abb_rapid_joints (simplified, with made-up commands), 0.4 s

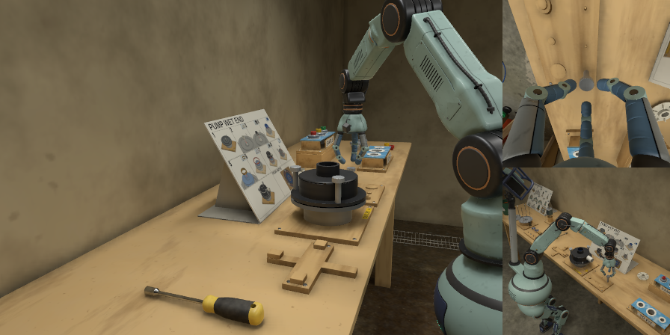R joints 55 29 86 10 60 -28, 311 -441 103, 0 0 -100, 86 -52 0, 38, tips 0 -26 147, 24 14 147, -24 14 147. Torso joints 226. Base. Camera 86 792 372, 42 -88 -23, -91 -42 -4
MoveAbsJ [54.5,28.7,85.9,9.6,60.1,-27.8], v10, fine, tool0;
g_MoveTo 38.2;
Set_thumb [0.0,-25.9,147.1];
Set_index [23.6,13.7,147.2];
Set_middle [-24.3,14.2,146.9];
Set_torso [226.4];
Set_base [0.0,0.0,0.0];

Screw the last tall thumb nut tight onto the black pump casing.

MoveAbsJ [53.9,30.2,88.0,9.5,55.8,-27.7], v80, fine, tool0;
g_MoveTo 19.9;
Set_thumb [0.0,-16.7,145.0];
Set_index [14.9,7.9,145.1];
Set_middle [-15.7,8.7,144.8];
Set_base [0.0,0.1,0.0];
